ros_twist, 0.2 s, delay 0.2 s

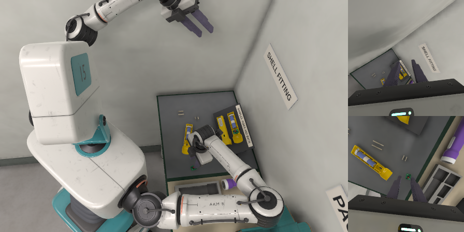R 354 -218 57, 0 1 -100, -46 -89 -1, 34. L 616 -2 492, 51 -49 -71, 20 -73 65, 40. Base. Camera -36 -343 1043, 44 30 -85, 63 -78 5

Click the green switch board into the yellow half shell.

right_twist: {linear: {x: 0.000, y: 0.000, z: 0.000}, angular: {x: 0.00, y: 0.00, z: 0.00}}
right_gripper: {position: 0.034}
left_twist: {linear: {x: 0.000, y: 0.000, z: 0.000}, angular: {x: 0.00, y: 0.00, z: 0.00}}
left_gripper: {position: 0.040}
cmd_vel: {linear: {x: 0.000, y: 0.000}, angular: {z: 0.00}}
